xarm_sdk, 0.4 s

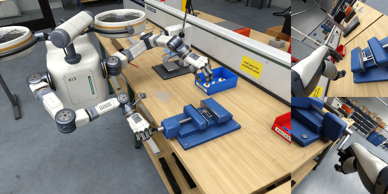R 402 227 881, 25 18 -95, 94 17 28, 0, tips 15 33 125, 20 33 80, 5 34 78, -10 36 102, -21 39 95. L 359 538 1090, 27 32 -91, -90 -25 -35, 35, tips 15 -22 125, 24 -72 125, 7 -72 125, -10 -40 66, -22 -39 60. Camera 1019 -1 1605, -76 28 -59, 38 92 -6
right.set_servo_cartesian([402.0, 226.5, 880.8, 163.5, -7.2, 102.2])
right.set_gripper_position(0)
right.move_thumb(14.7, 32.6, 125.0)
right.move_index(19.5, 33.0, 80.2)
right.move_middle(5.4, 33.8, 77.8)
right.move_ring(-9.9, 35.8, 101.6)
right.move_little(-20.5, 39.1, 94.6)
left.set_servo_cartesian([359.5, 538.4, 1089.8, -158.9, 13.0, -69.7])
left.set_gripper_position(306)
left.move_thumb(15.2, -22.2, 124.8)
left.move_index(24.2, -71.7, 125.3)
left.move_middle(6.8, -71.8, 125.5)
left.move_ring(-9.9, -40.1, 65.9)
left.move_little(-21.7, -39.0, 59.8)

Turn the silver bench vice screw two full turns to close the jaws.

right.set_servo_cartesian([393.2, 229.6, 901.0, 162.0, -7.7, 103.1])
right.move_thumb(15.4, 37.0, 124.3)
right.move_index(18.8, 29.0, 69.1)
right.move_middle(5.4, 33.5, 77.6)
right.move_ring(-10.0, 35.3, 101.9)
right.move_little(-19.2, 38.9, 94.1)
left.set_servo_cartesian([357.3, 537.5, 1091.5, -158.7, 13.0, -69.7])
left.set_gripper_position(308)
left.move_thumb(15.1, -22.3, 124.8)
left.move_middle(6.8, -71.7, 125.4)
left.move_ring(-9.9, -40.1, 65.8)
left.move_little(-21.5, -39.0, 59.9)
